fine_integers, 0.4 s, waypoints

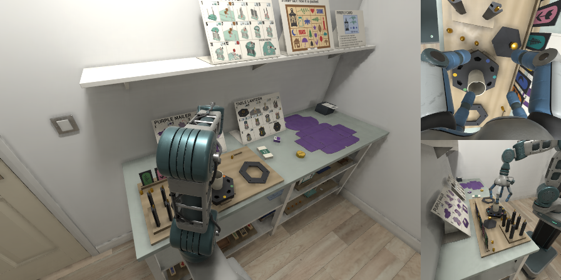R 469 -212 215, 19 3 -98, 67 -74 10, 98, tips 0 -59 158, 59 0 158, 0 59 158, -58 0 157. Base. Camera 8 107 752, 63 -52 -58, -64 -77 0
46862,-21170,21513,28804,11227,2911,9805,0,-5853,15755,5855,0,15769,0,5852,15766,-5793,0,15704,0,0,0

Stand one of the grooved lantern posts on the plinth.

48545,-17062,22420,23075,20799,1199,9756,0,-5917,15758,5897,0,15772,0,5851,15772,-5746,0,15722,8,-1,1
